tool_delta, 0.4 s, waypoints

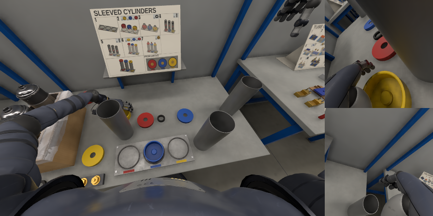R 360 115 378, 0 100 0, 26 0 97, 96, tips 15 -12 123, 21 106 124, 4 106 125, -13 107 122, -28 104 102. L -294 662 417, 0 100 0, -98 0 -17, 96, tips 15 30 113, 21 -122 113, 4 -123 114, -13 -124 111, -29 -120 90. Base. Head 0 55. Camera 1404, 0 82 57, 100 0 0

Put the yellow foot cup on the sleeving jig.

R500500500 L499500515500500500500t501500500m500500500r500500500l500500501
